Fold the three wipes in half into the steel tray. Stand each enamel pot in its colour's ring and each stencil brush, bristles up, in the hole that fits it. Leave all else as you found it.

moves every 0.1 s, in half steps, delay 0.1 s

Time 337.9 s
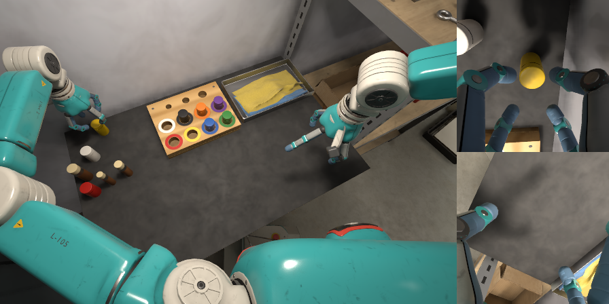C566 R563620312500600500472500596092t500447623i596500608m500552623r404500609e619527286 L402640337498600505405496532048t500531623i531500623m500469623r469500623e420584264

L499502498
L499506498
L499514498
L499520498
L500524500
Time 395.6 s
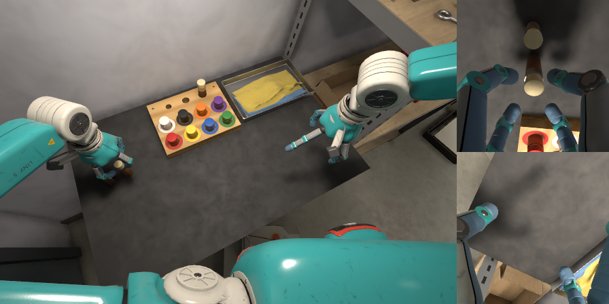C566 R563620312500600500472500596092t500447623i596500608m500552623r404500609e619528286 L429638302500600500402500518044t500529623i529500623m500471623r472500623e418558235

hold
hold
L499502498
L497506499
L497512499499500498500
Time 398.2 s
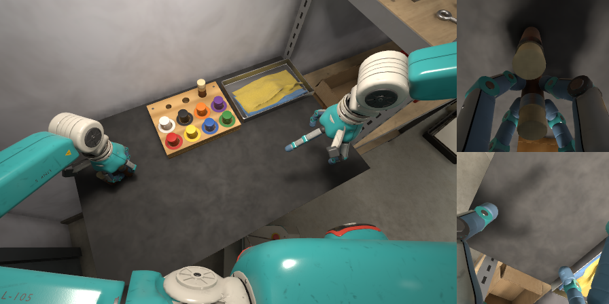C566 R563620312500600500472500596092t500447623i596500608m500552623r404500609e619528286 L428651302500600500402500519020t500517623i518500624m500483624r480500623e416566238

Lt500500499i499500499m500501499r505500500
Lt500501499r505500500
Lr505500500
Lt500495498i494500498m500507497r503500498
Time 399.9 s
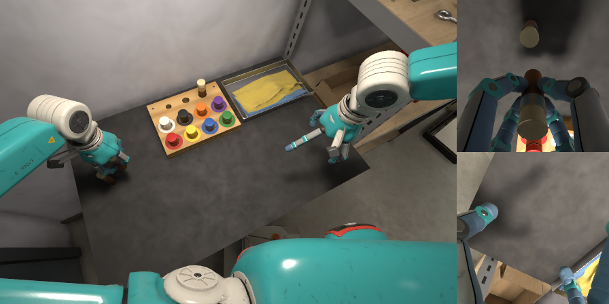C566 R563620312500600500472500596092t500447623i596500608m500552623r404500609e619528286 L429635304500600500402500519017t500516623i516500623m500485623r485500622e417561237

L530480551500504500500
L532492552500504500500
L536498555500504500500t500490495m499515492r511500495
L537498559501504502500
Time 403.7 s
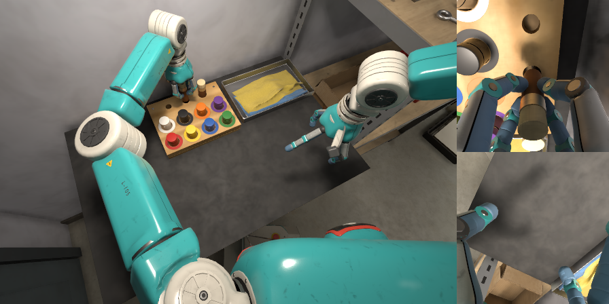C566 R563620312500600500472500596092t500447623i596500608m500552623r404500609e619528286 L467642366500600500405500532017t500515623i516500623m500485623r485500623e448596296

L501504497i486499493m497516492r510499495
Li486499493m497516492r510499495
L499502498i486499493m497516492r510499495
L499502498i487499493m497516492r510499495
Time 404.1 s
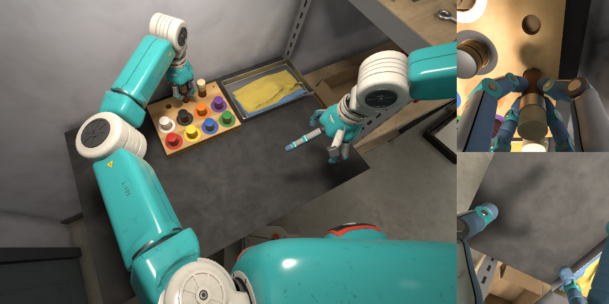C566 R563620312500600500472500596092t500447623i596500608m500552623r404500609e619528286 L467643366500600500405500533017t500515623i516500623m500485623r485500623e448597296

L501504497i487499493m497516492r510499495
L502504499i487499493m497516492r510499495
L502506499i487499494m497516492r510499495
L499506498i487499494m497516492r510499495
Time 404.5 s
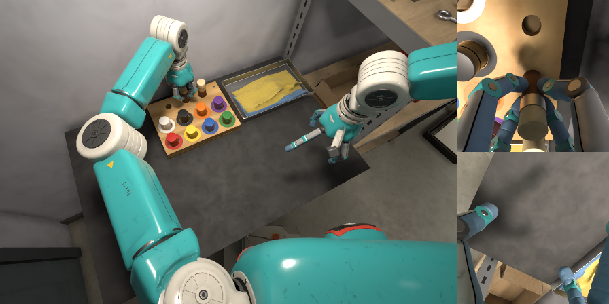C566 R563620312500600500472500596092t500447623i596500608m500552623r404500609e619528286 L467645366500600500405500533017t500515623i516500623m500485623r485500623e448597296

L499506498i487499494m497516492r510499495
L499506498i487499494m497516492r510499495
L499506498i487499494m497516492r510499495
L499504498i487499494m497516492r510499495
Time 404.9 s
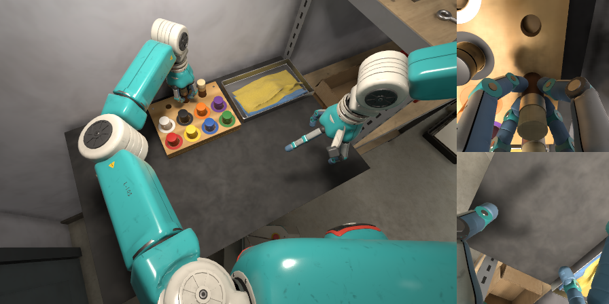C566 R563620312500600500472500596092t500447623i596500608m500552623r404500609e619528286 L467647366500600500405500533017t500515623i516500623m500485623r485500623e448598296

L499502498i487499494m497516492r510499495
L499502498i487499494m497516492r510499495
L501502497i487499494m496516492r510499495
Li487499494m496516492r510499495
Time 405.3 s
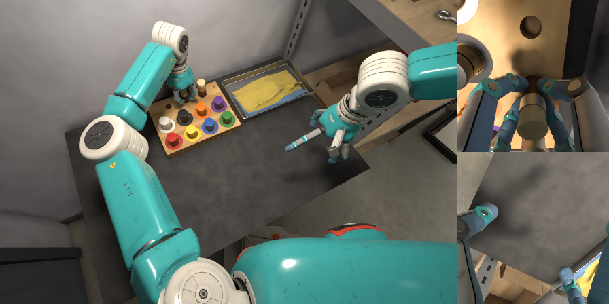C566 R563620312500600500472500596092t500447623i596500608m500552623r404500609e619528286 L467648366500600500405500533017t500515623i516500623m500485623r485500623e448599296

L499500498t499489495i487499494m496516492r510499495
L499502498t499489495i487499494m496516492r510499495
Lt499489495i487499494m496516492r510499495
L499496498i487499494m496516492r510499495
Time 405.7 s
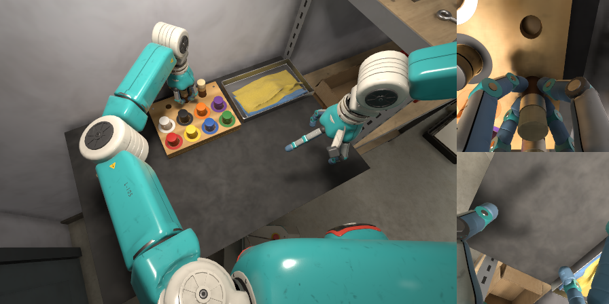C566 R563620312500600500472500596092t500447623i596500608m500552623r404500609e619528286 L467649365500600500405500533017t500516623i516500623m500485623r485500623e448599296

Lt499489494i487499493m496516491r510499495
Lt499489494i487499493m496516491r511499495
Lt499489494i487499494m496516492r511499495
Lt499489495i487499494m496516492r511499495
Lt499489495i487499494m496516492r511499495
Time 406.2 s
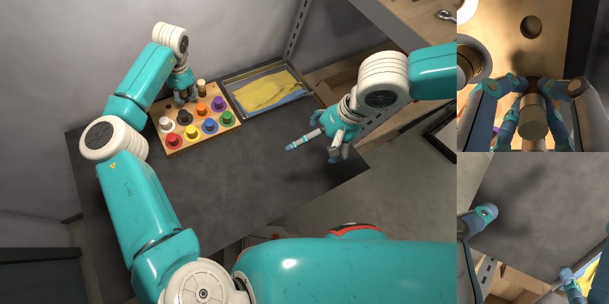C566 R563620312500600500472500596092t500447623i596500608m500552623r404500609e619528286 L467649365500600500405500533018t500516623i517500623m500484624r484500623e448599296

Lt500494497i493499497m498509496r506500497
Lt500499500i499500500m500501500r501500500
Lt500501500i501500500m500499500r499500500
Lt500503500i502500500m500498500r497500500
Lt500504499i503500499m500497499r496500499
Lt500507499i507500499m500492499r493500499
Lt500507500i508500500m500491500r492500500
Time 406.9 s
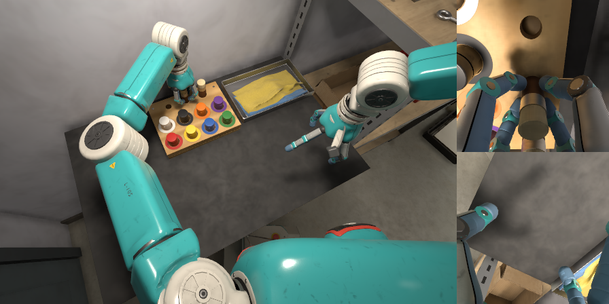C566 R563620312500600500472500596092t500447623i596500608m500552623r404500609e619528286 L467649365500600500405500533024t500520623i519500623m500482623r481500623e448599296

Lm500493500
hold
Li501500500
hold
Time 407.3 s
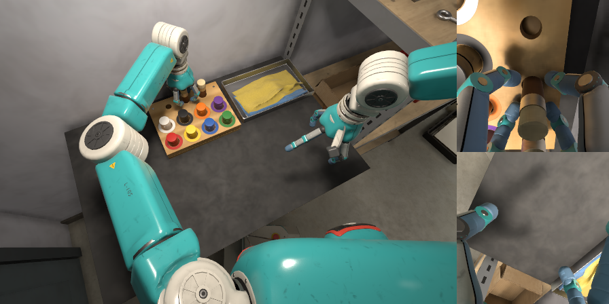C566 R563620312500600500472500596092t500447623i596500608m500552623r404500609e619528286 L467649365500600500405500533038t500526623i526500623m500474623r474500623e448599296

hold
L501484497
L499468498
L500450500
L501442497
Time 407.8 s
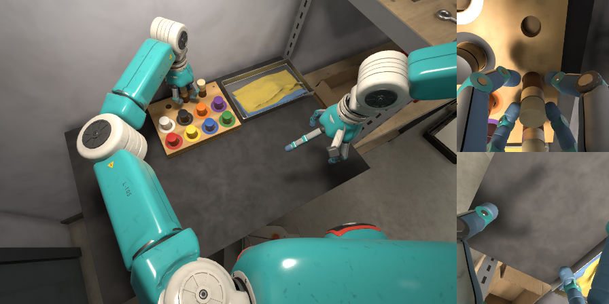C566 R563620312500600500472500596092t500447623i596500608m500552623r404500609e619528286 L467641366500600500405500533038t500526623i526500623m500474623r474500623e448596296

L498442494
L493450488
L479464467
L465478447
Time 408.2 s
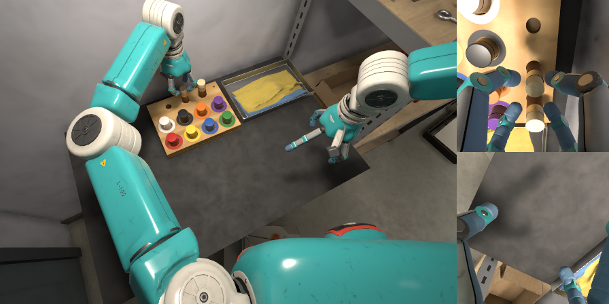C566 R563620312500600500472500596092t500447623i596500608m500552623r404500609e619528286 L465633362500600500405500532038t500526623i526500623m500474623r474500623e444592294

L457490437
L460496438
L461498440
L461498440
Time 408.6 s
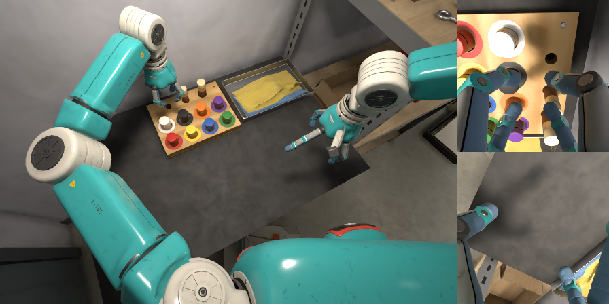C566 R563620312500600500472500596092t500447623i596500608m500552623r404500609e619528286 L456632349500600501405500533038t500526623i526500623m500474623r474500623e431591282

L460498438
L457498437
L457498437
L459498436
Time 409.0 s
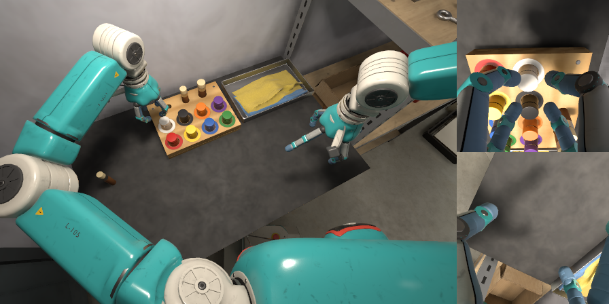C566 R563620312500600500472500596092t500447623i596500608m500552623r404500609e619528286 L446632336500600501405500533038t500526623i526500623m500474623r474500623e422588268

L460498438500498500500
L460498438
L458498439
L458498439
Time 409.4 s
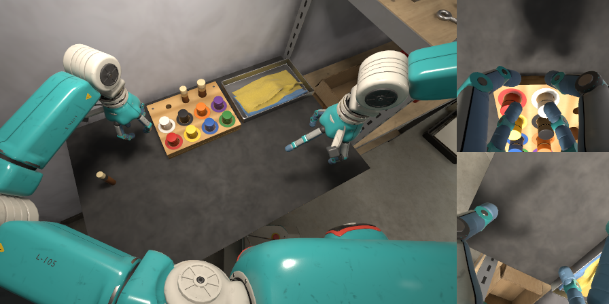C566 R563620312500600500472500596092t500447623i596500608m500552623r404500609e619528286 L437632322500600501405500532038t500526623i526500623m500474623r474500623e416580253

L461498440
L461498442
L461498442
L461498442
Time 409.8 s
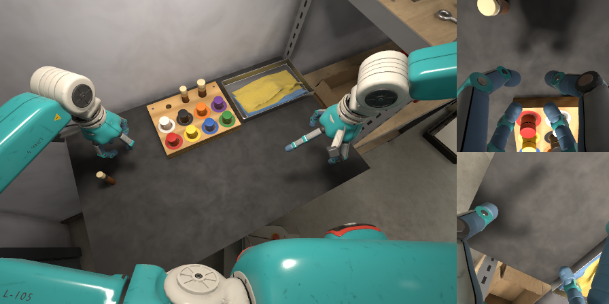C566 R563620312500600500472500596092t500447623i596500608m500552623r404500609e619528286 L428632310500600501405500532038t500526623i526500623m500474623r474500623e416565239

L464500445
L466502449
L470514454
L475524462
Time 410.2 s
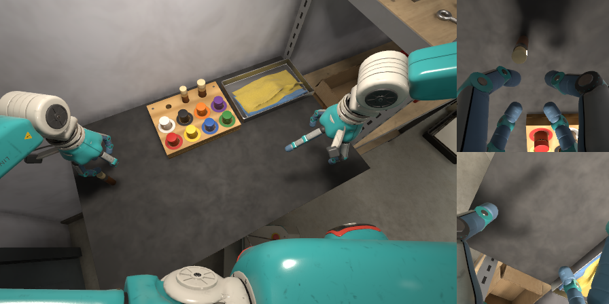C566 R563620312500600500472500596092t500447623i596500608m500552623r404500609e619528286 L421633299500600501405500532038t500526623i526500623m500474623r474500623e422551232

L481524471
L487516481
L495508491
L499502496
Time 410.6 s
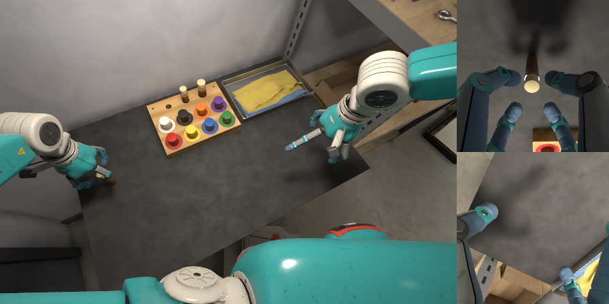C566 R563620312500600500472500596092t500447623i596500608m500552623r404500609e619528286 L418638294500600501405500532038t500526623i526500623m500474623r474500623e423549231

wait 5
L500498500
hold
hold
L500502500
L500506500
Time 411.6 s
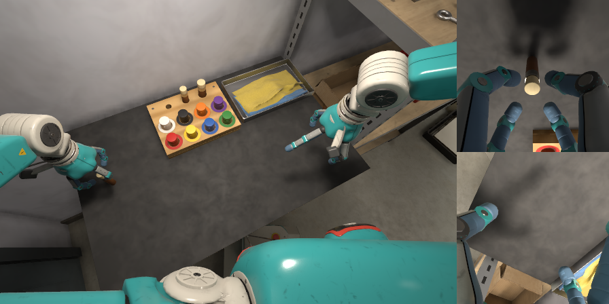C566 R563620312500600500472500596092t500447623i596500608m500552623r404500609e619528286 L418638294500600500405500532038t500526623i526500623m500474623r474500623e422549231

L499512498
L501518497
L501522497497500499500
L499524498
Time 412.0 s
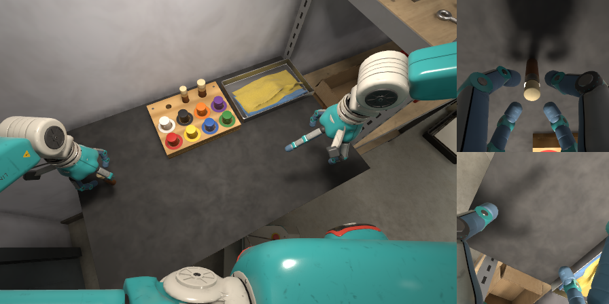C566 R563620312500600500472500596092t500447623i596500608m500552623r404500609e619528286 L418642294500600500405500532038t500526623i526500623m500474623r474500623e421552232

L499526498
L499524498
L501522497
L502518499
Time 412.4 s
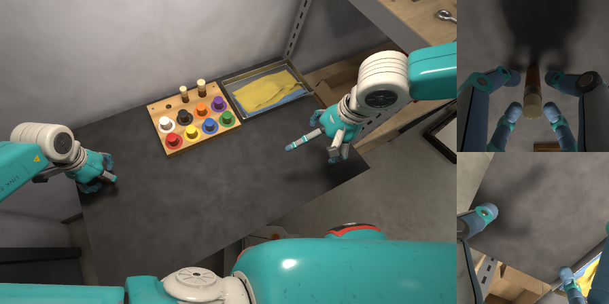C566 R563620312500600500472500596092t500447623i596500608m500552623r404500609e619528286 L418648294500600499405501532038t500526623i526500623m500474623r474500623e419556234

L500514500
L500508500
L499502498
hold
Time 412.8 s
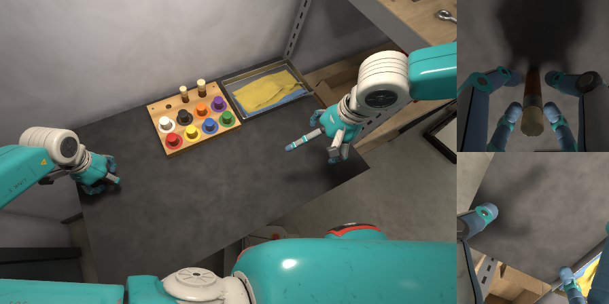C566 R563620312500600500472500596092t500447623i596500608m500552623r404500609e619528286 L418651294500600499405501532038t500526623i526500623m500474623r474500623e419557234

hold
Lt500496500i496500500m500504500r503500500
Lt500495500i495500500m500505500r504500500
Lt500495500m500505500r504500500
Lt500495500i495500500m500505500r504500500
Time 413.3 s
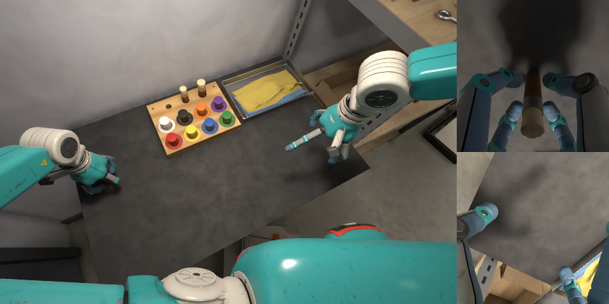C566 R563620312500600500472500596092t500447623i596500608m500552623r404500609e619528286 L418651294500600499405501532030t500521623i522500623m500478623r477500623e419557234

Lt500495500i495500500m500505500r504500500
Lt500495500i495500500m500505500r504500500
Lt500495500i495500500m500505500r504500500
Lt500495500i495500500m500505500r504500500
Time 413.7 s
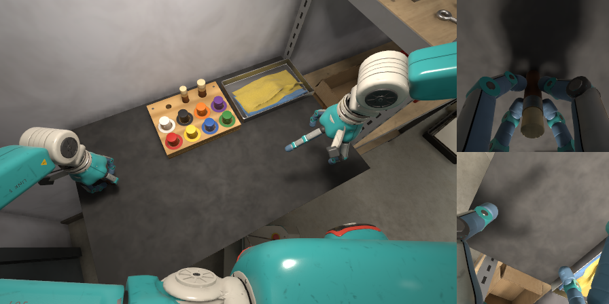C566 R563620312500600500472500596092t500447623i596500608m500552623r404500609e619528286 L418651294500600499405501532019t500515623i517500623m500483623r481500623e419557234

Lt500495500i495500500m500505500r505500500
Lt500498500i495500500m500501500r505500500
Lt500500499i500500499r505500500
Lt500498499i498500499m500503499r501500500
Lt500494497i493500496m500509496r505500497
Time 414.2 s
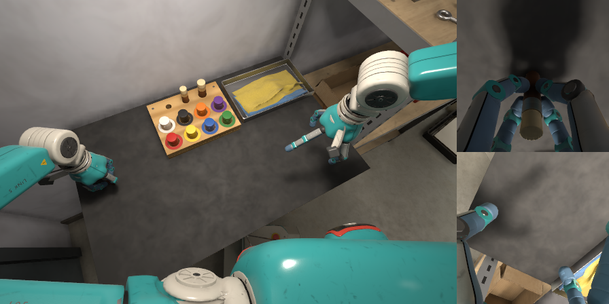C566 R563620312500600500472500596092t500447623i596500608m500552623r404500609e619528286 L418651294500600499405500532016t500514624i515500624m500484624r486500624e419557234

Lt500491496i487500494m500514494r509500495
Lm500512494
Lt500493497i489500496
hold
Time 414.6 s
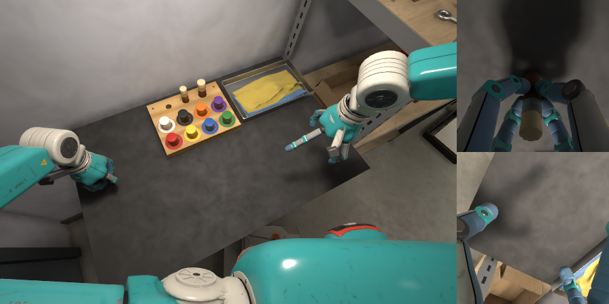C566 R563620312500600500472500596092t500447623i596500608m500552623r404500609e619528286 L418651294500600499405501532013t500512623i513500623m500485624r486500623e419557234

Li490500495
hold
hold
L500488500
